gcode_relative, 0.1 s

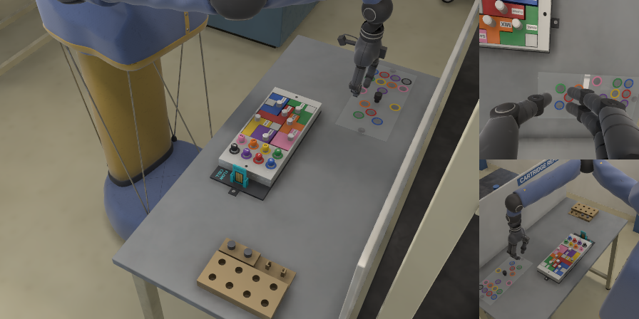R 724 213 977, -2 7 -100, -21 97 7, 25, tips 0 -25 176, 15 24 178, -15 23 178. Base. Camera 1201 -902 1916, -43 52 -74, 76 65 1

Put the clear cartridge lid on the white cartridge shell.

G91 G1 X4.8 Y24.0 Z-2.5 A0.0 B0.0 C0.0 S25.9
